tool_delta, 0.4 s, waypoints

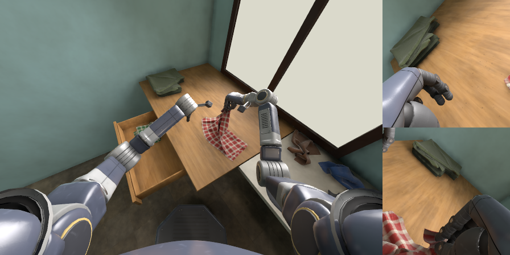R 205 519 548, -16 96 21, -58 -27 77, 0, tips 16 38 125, 22 50 126, 3 45 124, -13 47 121, -27 49 110. L -24 537 500, -1 100 7, 16 7 -98, 41, tips 15 -19 124, 24 -75 125, 6 -76 125, -10 -40 66, -22 -39 60. Base. Head 0 52. Camera 1408, 0 79 61, 100 0 0

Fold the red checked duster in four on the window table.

R470486512496498504500t504538480i497478489m502492495r500500500l500501500 L540519507499498481499t500500500i500500500m500499499r500500500l500500500 B500500500
